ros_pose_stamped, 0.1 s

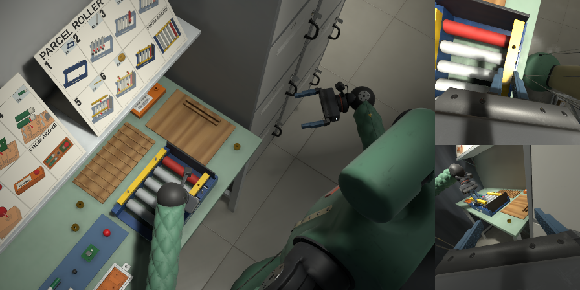R 422 -385 198, 64 75 -19, 76 -65 -2, 110. L 516 87 107, 4 -38 -92, -99 -11 0, 19. Base. Camera 129 505 1742, 25 -35 -90, -75 -66 5
right_pose: {position: {x: 0.4222, y: -0.3850, z: 0.1976}, orientation: {x: -0.703, y: -0.317, z: -0.576, w: 0.270}}
right_gripper: {position: 0.1100}
left_pose: {position: {x: 0.5159, y: 0.0871, z: 0.1069}, orientation: {x: 0.730, y: -0.654, z: 0.147, w: 0.131}}
left_gripper: {position: 0.0191}
base: {forward: 0.0000, left: 0.0000, turn_left: 0.000}

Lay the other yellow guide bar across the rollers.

right_pose: {position: {x: 0.4223, y: -0.3851, z: 0.1975}, orientation: {x: -0.703, y: -0.316, z: -0.576, w: 0.271}}
left_pose: {position: {x: 0.5018, y: 0.0860, z: 0.1033}, orientation: {x: 0.732, y: -0.653, z: 0.146, w: 0.129}}
left_gripper: {position: 0.0000}
base: {forward: 0.0000, left: -0.0001, turn_left: 0.000}
